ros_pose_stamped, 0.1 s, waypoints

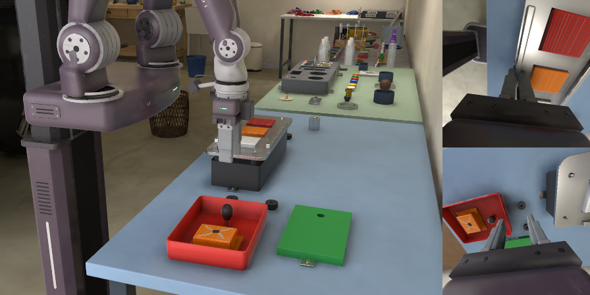R 369 -177 132, -1 0 -100, 4 100 0, 46. L 295 95 105, -1 0 -100, 100 -4 -1, 11. Base. Camera 621 -1135 491, -26 91 -33, 96 27 0
right_pose: {position: {x: 0.3688, y: -0.1766, z: 0.1320}, orientation: {x: -0.021, y: -1.000, z: -0.002, w: 0.005}}
right_gripper: {position: 0.0460}
left_pose: {position: {x: 0.2946, y: 0.0953, z: 0.1053}, orientation: {x: -0.723, y: -0.691, z: 0.002, w: 0.004}}
left_gripper: {position: 0.0111}
base: {forward: 0.0000, left: 0.0000, turn_left: 0.000}

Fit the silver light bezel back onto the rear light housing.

right_pose: {position: {x: 0.3686, y: -0.1772, z: 0.1323}, orientation: {x: -0.021, y: -1.000, z: -0.002, w: 0.004}}
left_pose: {position: {x: 0.2947, y: 0.0949, z: 0.1015}, orientation: {x: -0.721, y: -0.693, z: 0.003, w: 0.000}}
left_gripper: {position: 0.0000}
base: {forward: 0.0000, left: -0.0003, turn_left: -0.001}
